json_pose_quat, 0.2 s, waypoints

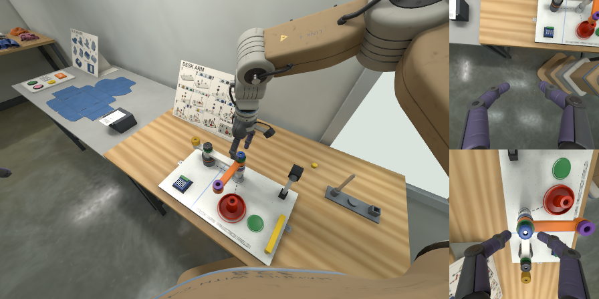R 434 -151 1009, 1 0 -100, -63 78 -1, 44, tips 0 -30 146, 0 31 146. L 358 358 1189, 23 -19 -95, -64 -77 0, 50, tips 0 34 146, 0 -33 147. Base. Head -13 49. Camera 95 -15 1430, 64 -15 -75, -22 -98 0
{"right": {"position": [0.434, -0.151, 1.009], "rotation": [0.002, -0.335, 0.942, -0.002], "gripper": 0.044, "thumb": [0.000, -0.030, 0.146], "index": [0.000, 0.031, 0.146]}, "left": {"position": [0.358, 0.358, 1.189], "rotation": [0.051, 0.930, -0.335, 0.142], "gripper": 0.050, "thumb": [0.000, 0.034, 0.146], "index": [0.000, -0.033, 0.147]}, "base": [0.000, 0.000, 0.000], "head": [-0.222, 0.849]}

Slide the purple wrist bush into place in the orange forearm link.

{"right": {"position": [0.428, -0.144, 1.023], "rotation": [0.002, -0.400, 0.917, -0.002], "gripper": 0.048, "thumb": [0.000, -0.033, 0.146], "index": [0.000, 0.032, 0.146]}, "left": {"position": [0.357, 0.358, 1.189]}}
